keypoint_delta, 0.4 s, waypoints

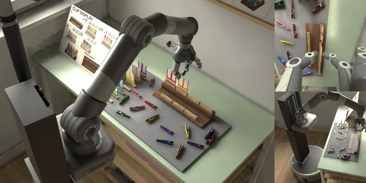R 219 1186 1358, 0 100 0, 72 0 70, 11, tips 0 -18 176, 30 114 166, 0 16 178, -30 111 167. Base. Camera 1361, 0 69 72, 100 0 0

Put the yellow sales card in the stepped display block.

R349511561496499495503499501t500500500i500511491m500500500r500515489 B500500500
